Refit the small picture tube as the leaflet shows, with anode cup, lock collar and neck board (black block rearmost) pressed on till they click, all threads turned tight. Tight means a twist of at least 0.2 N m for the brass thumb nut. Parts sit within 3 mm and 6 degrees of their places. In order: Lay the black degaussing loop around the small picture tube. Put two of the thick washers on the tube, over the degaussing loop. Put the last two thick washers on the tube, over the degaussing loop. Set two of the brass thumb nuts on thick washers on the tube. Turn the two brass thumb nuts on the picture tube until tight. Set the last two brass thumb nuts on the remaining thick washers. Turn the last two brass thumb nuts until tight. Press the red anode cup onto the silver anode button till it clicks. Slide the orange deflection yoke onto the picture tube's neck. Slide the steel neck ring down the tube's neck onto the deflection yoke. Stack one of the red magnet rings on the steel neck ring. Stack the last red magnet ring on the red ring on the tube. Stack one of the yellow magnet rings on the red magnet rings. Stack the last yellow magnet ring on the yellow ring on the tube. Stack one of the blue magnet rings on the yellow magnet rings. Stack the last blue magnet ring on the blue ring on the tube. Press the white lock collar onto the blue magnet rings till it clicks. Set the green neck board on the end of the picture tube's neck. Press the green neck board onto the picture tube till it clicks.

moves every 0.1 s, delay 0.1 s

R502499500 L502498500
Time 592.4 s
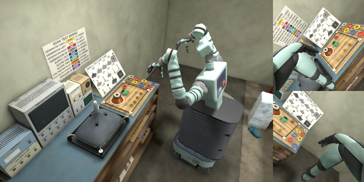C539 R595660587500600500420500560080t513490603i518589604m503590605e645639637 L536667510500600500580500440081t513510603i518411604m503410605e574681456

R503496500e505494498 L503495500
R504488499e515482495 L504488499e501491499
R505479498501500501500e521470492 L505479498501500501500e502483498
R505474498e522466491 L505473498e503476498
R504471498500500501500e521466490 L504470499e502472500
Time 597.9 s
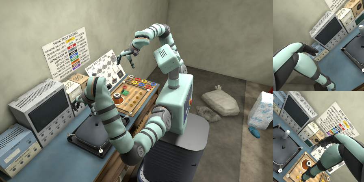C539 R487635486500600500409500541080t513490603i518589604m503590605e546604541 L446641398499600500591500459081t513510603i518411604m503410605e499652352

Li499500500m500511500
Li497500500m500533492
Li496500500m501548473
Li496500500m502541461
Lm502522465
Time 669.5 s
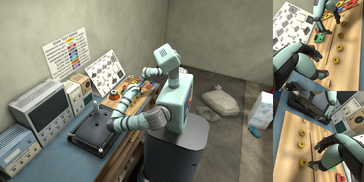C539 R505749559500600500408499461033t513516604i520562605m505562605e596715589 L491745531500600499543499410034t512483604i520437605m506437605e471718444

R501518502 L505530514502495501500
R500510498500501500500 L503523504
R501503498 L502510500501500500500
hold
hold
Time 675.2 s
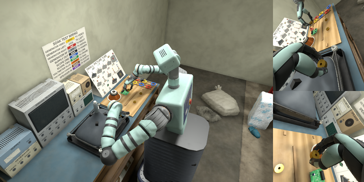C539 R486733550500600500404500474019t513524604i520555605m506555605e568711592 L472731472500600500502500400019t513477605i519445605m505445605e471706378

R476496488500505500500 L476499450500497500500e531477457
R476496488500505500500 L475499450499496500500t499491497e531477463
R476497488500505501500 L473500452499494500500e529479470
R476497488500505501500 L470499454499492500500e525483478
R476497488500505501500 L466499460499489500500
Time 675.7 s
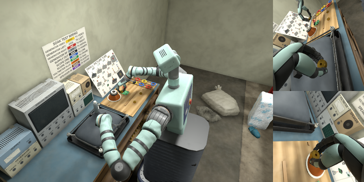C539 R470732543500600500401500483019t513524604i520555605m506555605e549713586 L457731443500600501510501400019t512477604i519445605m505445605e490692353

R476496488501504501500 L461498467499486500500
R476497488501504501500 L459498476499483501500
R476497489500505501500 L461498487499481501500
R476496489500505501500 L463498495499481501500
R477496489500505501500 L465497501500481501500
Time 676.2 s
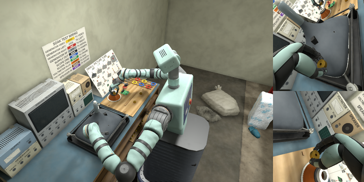C539 R456731536500600500400500492019t513524604i520555605m506555605e535711578 L435730430501600500538500407019t512477604i519445605m505445605e490690353

R477496489500505501500 L467497505500481501500
R477497488500505500500 L468497508500481501500
R476497488499505500500 L468497511499481501500
R476496489499504501500 L469497513500481501500e478512522
R477496489500504501500 L470497514500481501500e479512523
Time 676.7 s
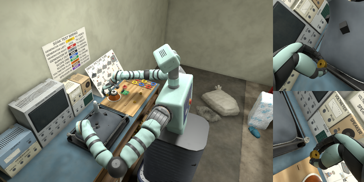C539 R442730530501600500400501501019t513524604i520555605m506555605e523708568 L417730433501600500567499426019t512477604i519445605m505445605e479693362

R477497489500505501500 L470497514500481501500e479511525
R477496489500505501500 L470497513500481501500
R478497489500505501500 L470497513499481501500
R481500491500504501500 L470496514499481502500
R486504493500503501500 L470497514500481502500
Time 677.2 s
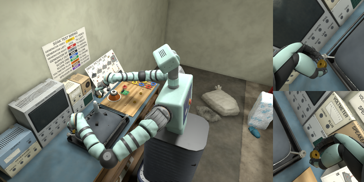C539 R429730523501600500401501510019t513524604i520555605m506555605e514703557 L400729440501600500589499454019t512477604i519445605m505445605e468697377

R492507496 L472500513500483501500
R497507499 L476505512500485501500
R501505501 L483508509499489501500
R502504500500500501500 L493509505499494501500
R502502500 L499507501
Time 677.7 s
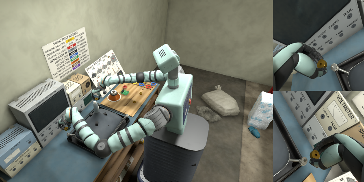C539 R425733522501600500401501512019t513524604i520555605m506555605e513704554 L387732446501600500597499477019t512477604i519445605m505445605e462698388

L501503500t501491498i500504499
L502500500500500501500
hold
hold
hold
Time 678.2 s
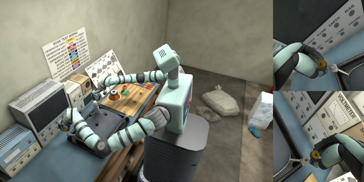C539 R425734522500600500401500512019t513524604i520555605m506555605e513705554 L386734446500600500598500479019t512477604i520445605m505445605e462700389

hold
R503498502 L502497502
hold
L502498501
hold
L502498500
hold
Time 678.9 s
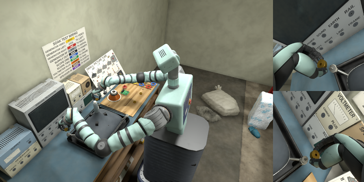C539 R425734522500600500401500512019t513524604i520555605m506555605e513705554 L387734447500600500598500479019t512477604i520445605m505445605e462700389

R504503499500500501500 L503503501
R505508499500500502500 L505508503501500500500
R505510499 L505510503
R505509499500500501500 L504509502500500499500
R502507500 L502506501
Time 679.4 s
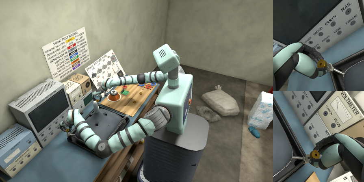C539 R426739521498600500401498512019t513524604i520555605m506555605e515708555 L388739447501600501598499479019t512477604i520445605m505445605e463702389

R500505502 L499504499500500500500
R499503503 L498503499
R499502503500500501500 L499502499
R500500501
R501499500
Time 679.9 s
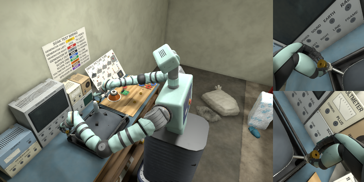C539 R425741522497600500401497512019t513524604i520555605m506555605e515709555 L387741447501600501598499479019t512477604i520445605m505445605e463703390

L502498500t502491498i499504499
R503498500 L503498500
R503499500 L502498501
R503499501 L501498502
R502498502
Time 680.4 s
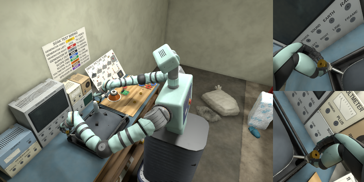C539 R426742522497600500401497512019t513524604i520555605m506555605e516709555 L387741447501600501598499479019t514477604i520445605m505445605e463703390

L501498501
R501498500 L501498500
R501499500m499496498 L502499500
R501501500 L502500500
R501502500 L502502500
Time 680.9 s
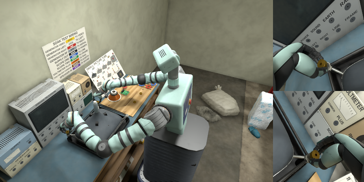C539 R426742522497600500401497512019t513524604i520555605m505554605e515709555 L387742447501600501598499479019t514477604i520445605m505445605e463703390

R502501500 Lt499491498
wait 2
Rt500506499i500496499m500497499 Lt500493498i499504499m500504499
Rt500502500i500498500m500499500 Lt500497500i500501500m500502500
Rt500499500i500501500m500501500 Lt500501500i500499500m500499500
Rt500499500i500501500m500501500 Lt500501500i500499500m500499500
Rt500498500i500502500m500502500 Lt500502500i500498500m500498500
Rt500498500i500502500m500502500 Lt500502500i500498500m500498500
Rt500495500i500505500m500505500 Lt500505500i500495500m500494500
Rt500489500i500510500m500511500 Lt500510500i500490500m500489500
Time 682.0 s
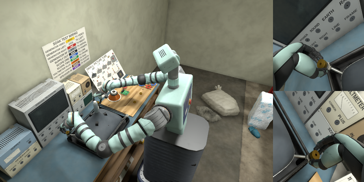C539 R426743522497600500401497512024t513521604i520558606m505557605e516710555 L387743447501600501598499479024t513479605i520442605m505442605e463704390

Rt500488500i500512500m500512500 Lt500512500i500488500m500488500
hold
Rm501505500
hold
hold
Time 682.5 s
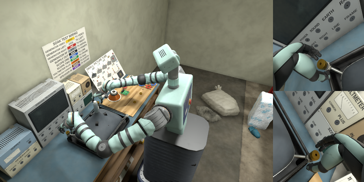C539 R426743522497600500401497512049t513509604i520571606m506570605e516710555 L387743447501600501598499479049t513491605i520429605m505430606e463704390

Rt500499500
R501499501 L501498501
R495500504500500499500 L496500504
R490501505500500497500 L490501507499500501500
R488501499 L488501501
R489500492 L489499494
R490498490 L489498491t499499500
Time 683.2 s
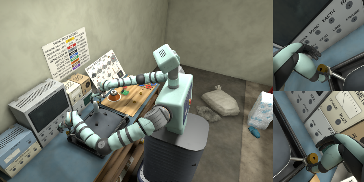C539 R421744523500600500401500512053t511505604i520571606m506570605e512706549 L382744448501600500598499479052t515494605i520429605m505430606e462704394

R488498492 L488498492
R487499497t503508501 L486498498t497492500
R487499504t501510501 L486499506t498490500
R490499512t499511500 L492499512t501490500
R496498516t497509500 L498497516500500501500t503492500
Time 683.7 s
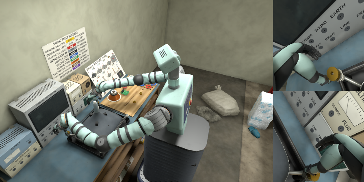C539 R414744520500600500401500512052t516506605i520571606m506570605e508701543 L375744446501600500598499479051t509493604i520429605m505430606e459702400

R504498515t495505500 L505496515
R511498512t496500500 L512497513t505499501
R515498507t497496500 L515498507t504502501
R516498501t498493500 L516499500t504506501
R515499495t500492500 L514499494t502508501
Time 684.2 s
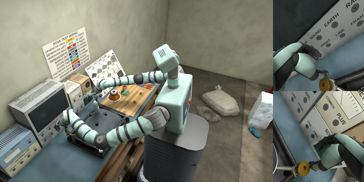C539 R417744527500600500401500512042t511516604i520571606m506570605e511705550 L378744453500600500598500479041t514483604i520429605m505430606e460703400

R513499490t502491500 L512499489t500510500
R507498487t504491500 L506499486t497510500
R501498484t506493500 L499499484t496509499
R494499486t507497500 L493498487t493506499
R489499491t507501500 L488499491t492500500
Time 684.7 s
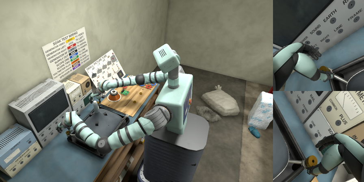C539 R420744522500600500401500512056t510502604i520571606m506570605e511706548 L381744447500600500598500479056t519498604i520429605m505430606e462704395

R487499498t504504500 L486499498t492496500
R487499505t502506500 L487498506t495493500
R492498511t500506500 L493498512t499492500
R498497514t497506500 L499497515t501493500
R504498515t495504500 L505497514t505495501
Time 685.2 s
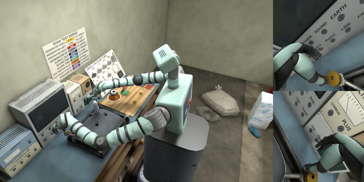C539 R413744521500600500401500512052t519506604i520571606m506570605e508702543 L375744447500600500598500479053t506495604i520429605m505430606e460702400

R510499514t492501501 L511497513t508498501
R515499510t491498501 L515498509t510502501
R518500504t491493501 L518499504t511508501
R517500496t494490500 L517499496t509513501
R514498489t498489500 L513498488t504514501
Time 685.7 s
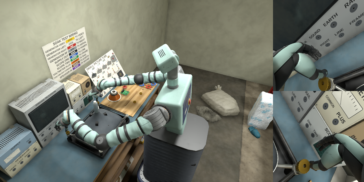C539 R418745527500600500401500512044t510514605i520571606m506570605e512706550 L380744453500600500598500479042t516484604i520429605m505430606e461704398

R507497486500500500500t501492499 L505498485t500510500
R500499486 L498499485t497507500
R494500489t505499500 L493500489t495502500
R490499492 L489500494t494499500
R487498499t506505501 L487499501t495495500
